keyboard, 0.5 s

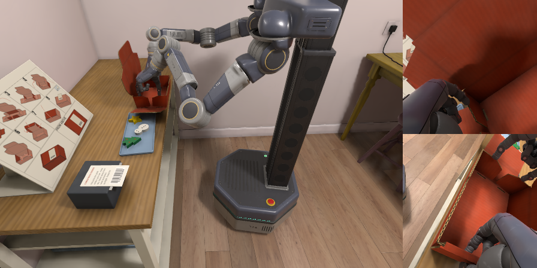R -234 519 1087, 2 97 25, -10 25 -96, 2, tips 14 34 124, 17 55 122, 7 47 63, -10 44 56, -22 42 51. L -243 472 882, 0 100 1, 100 0 4, 49, tips 15 -3 124, 15 -91 125, 7 -44 74, -10 -40 66, -22 -39 60. Base. Camera 1310, -1 63 78, 100 2 0

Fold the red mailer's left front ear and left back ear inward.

R> s1 x2 thumb 0 -2 1 index -1 1 1 L> d7 f1 s1 l3 x5 thumb 1 0 0
